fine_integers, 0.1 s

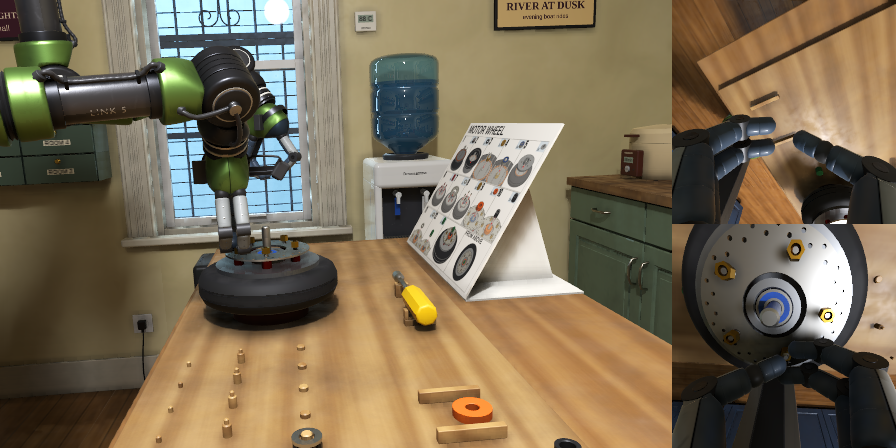R 399 -23 106, 1 0 -100, 17 -99 0, 0, tips 0 -7 126, 12 12 132, -12 0 126. L 444 361 170, 0 0 -100, 87 -49 0, 16, tips 0 17 129, 12 -16 131, -12 -15 131. Base. Camera 486 -800 284, 7 98 -18, 100 -8 -4
39914,-2330,10639,31279,2686,78,0,0,-669,12640,1152,1249,13153,-1152,-18,12617,44401,36104,16952,27075,15921,-24,1578,0,1712,12945,1151,-1611,13096,-1152,-1542,13055,0,0,0

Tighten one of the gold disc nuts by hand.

39957,-2394,10100,31390,-297,32,0,0,647,11736,1151,-539,12129,-1152,-370,12311,44488,36083,16933,27084,15928,-31,1609,0,1744,12947,1151,-1601,13104,-1151,-1539,13020,-2,13,2
